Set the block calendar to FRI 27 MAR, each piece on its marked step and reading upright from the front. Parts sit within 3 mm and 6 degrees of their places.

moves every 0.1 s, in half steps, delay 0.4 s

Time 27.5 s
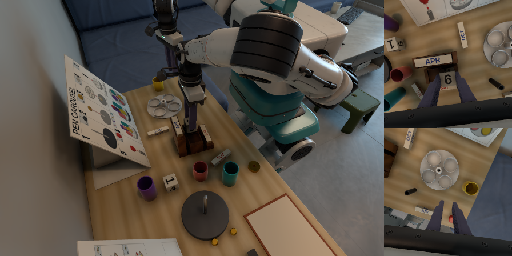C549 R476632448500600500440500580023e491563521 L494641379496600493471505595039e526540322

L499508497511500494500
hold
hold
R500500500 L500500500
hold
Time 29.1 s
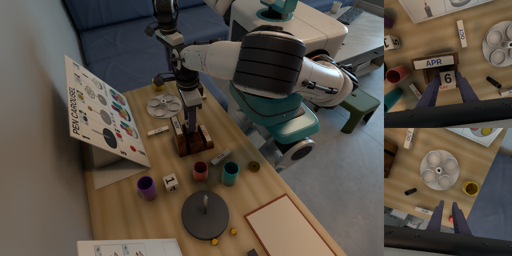C549 R476632448500600500440500580023e490563521 L494641378500600500470500595045e526544317

L474462422501426498500
L474482418498422499500
L474504418498422499500
L471520419500422500500
L473540419500424500500e507526470
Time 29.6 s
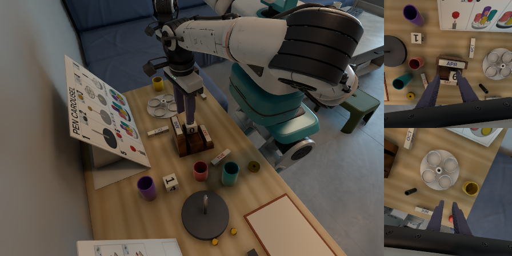C549 R476632448500600500440500580023e490563521 L490621367500600501438499579050e537536312

L476554423498426499500e498548462
L475564425498428499500e495560458
L478568428497432501500e496554465
L481570441497444501500e494546475
L485568456499458502500e493550477
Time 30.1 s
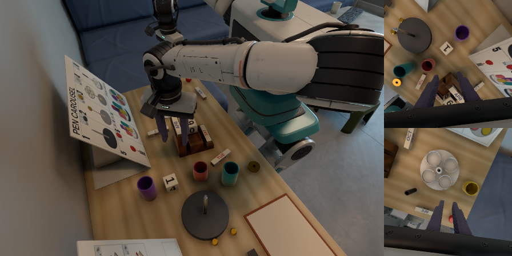C549 R476632448500600500440500580023e490563521 L483626345500600501401500515050e543538304

L491554476499476502500
L497536492
L500518500
hold
hold
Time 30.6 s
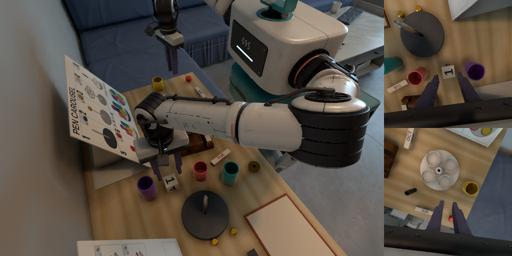C549 R476632448500600500440500580023e490563521 L478645328500600500407500463050e541554295

hold
L500512500
L499526497500502500500
L499530497
L498524499
hold
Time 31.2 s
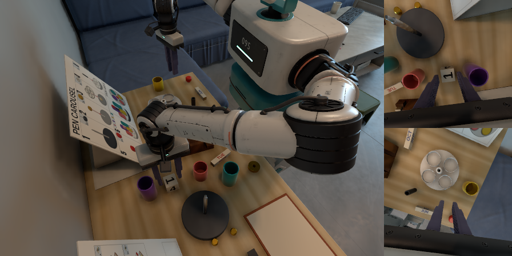C549 R476632448500600500440500580023e490563521 L478648328500600500407500462050e540556294

hold
L499500502
L500500500500500500482
L500502500
hold
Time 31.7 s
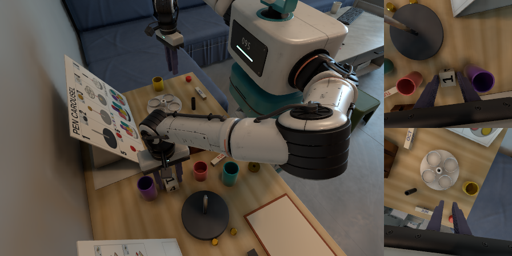C549 R476632448500600500440500580023e490563521 L478655328500600500407500463050e539559294

hold
hold
L500500500500500500492
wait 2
L500482500
L502460501500504500500
L503434508501518498500
L509418515501534498500e515466505
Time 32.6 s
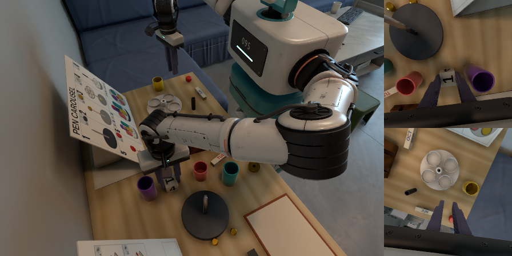C549 R476632448500600500440500580023e490563521 L478655328500600500407500463039e539559294

L513416524498556499500e515466507
L516422532498574499500e510474507
L518428532499582497500e507478510
L517428534499584497500e505478509
L519432535498584499500e502480510
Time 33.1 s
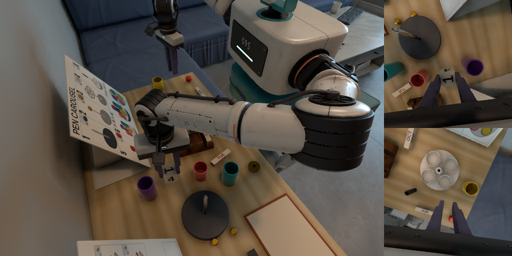C549 R476632448500600500440500580023e490563521 L479639330500600500402500482039e542554294

L519436535496584498500
L519446535496586498500
L518456537498586499500
L518472537498588499500e498496505
L518484537498588499500e496498505
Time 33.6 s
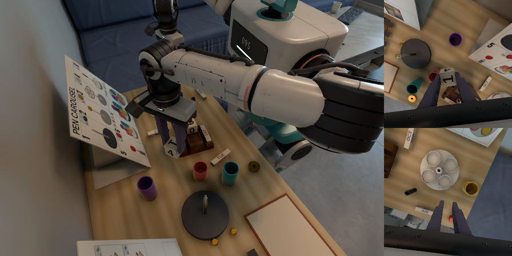C549 R476632448500600500440500580023e490563521 L485617341500600497423501564039e545546297

L517496539499588502500e493506501
L518510537499588502500e490512498
L518524537499588502500e488518497
L517534539500588500500e484524497
L517540539500588500500e482528496
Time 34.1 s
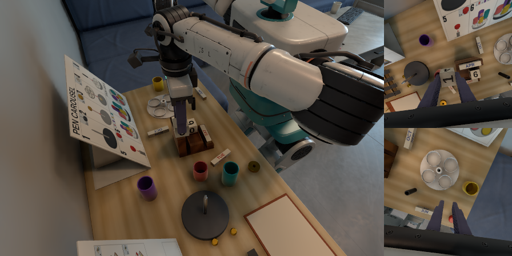C549 R476632448500600500440500580023e490563521 L489610350497600496488503599039e544545298

L518544537501586503500e482530496
L520546538501586503500e481532498
L518550537501582503500e480532500
L513566526502558501500e480536500
L505576513502530501500
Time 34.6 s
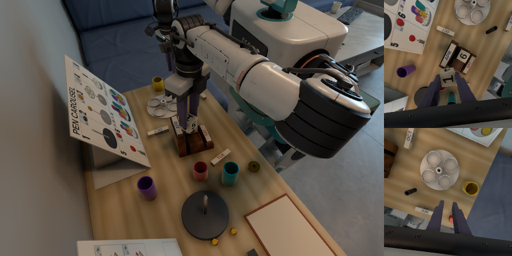C549 R476632448500600500440500580023e490563521 L494618360494600500566504575039e540551298

L502562505502512501500
L502540501
L500518500
L500506500
hold
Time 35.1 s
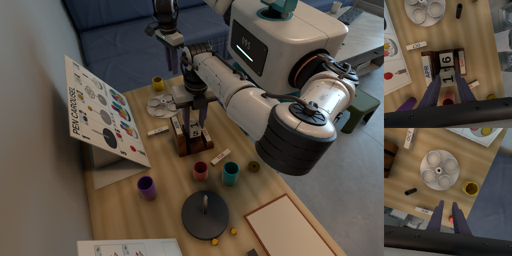C549 R476632448500600500440500580023e490563521 L498636367494600504595505530039e534560297

hold
L500504500498500499500
L499510502
L502510501
L503506499
L500506500499500497500
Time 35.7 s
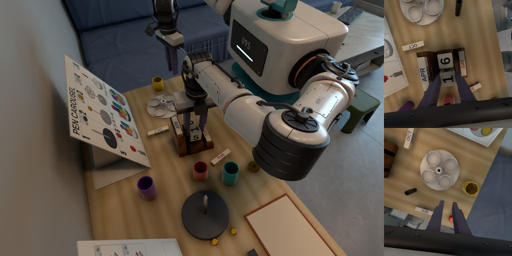C549 R476632448500600500440500580023e490563521 L498639367493600505595505530039e533563297

L499506502496500494500
L497508501493500490500
L497508501493500490500
hold
hold
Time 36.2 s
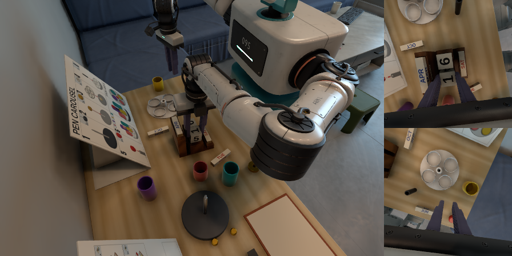C549 R476632448500600500440500580023e490563521 L498642368494600504595504530039e532564297

hold
L500500500500500500510
L500500500500500500506
hold
hold
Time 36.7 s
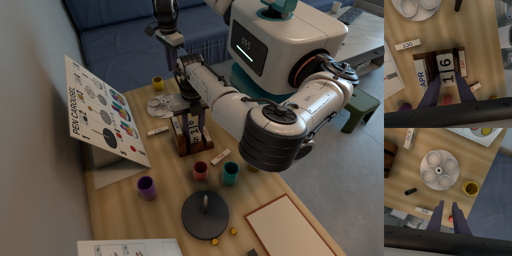C549 R476632448500600500440500580023e490563521 L498643368500600499596500529039e529565301

hold
hold
L500492500
L500478500
L503456499
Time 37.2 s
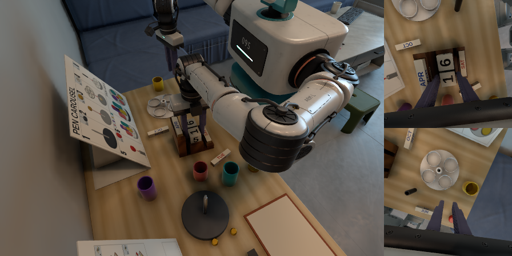C549 R476632448500600500440500580023e490563521 L498643368500600500596500529045e529565301

L510436498e518462499
L528424495500500500540
L552422491501500498540
L562430489501500498540
L557440491498500499540
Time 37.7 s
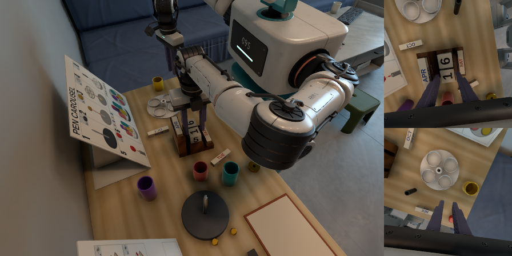C549 R476632448500600500440500580023e490563521 L498636368500600500596500530045e530562300

L545454494498500499520
L528470495
L515484496
hold
L502500501
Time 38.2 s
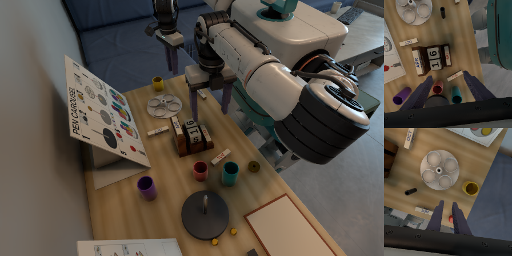C549 R476632448500600500440500580023e490563521 L512617366500600499596501529085e540552297

hold
hold
hold
hold
hold
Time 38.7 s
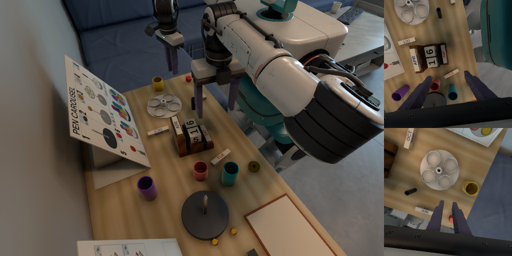C549 R476632448500600500440500580023e490563521 L515614365500600499596500530090e542551296

hold
hold
hold
hold
hold
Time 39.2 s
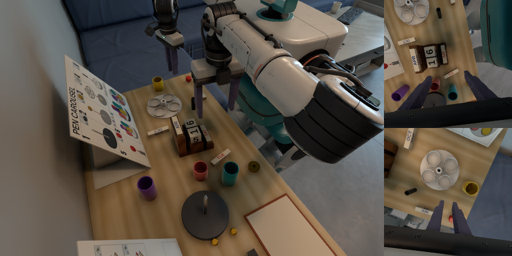C549 R476632448500600500440500580023e490563521 L515614365500600499596500530090e542551296

done
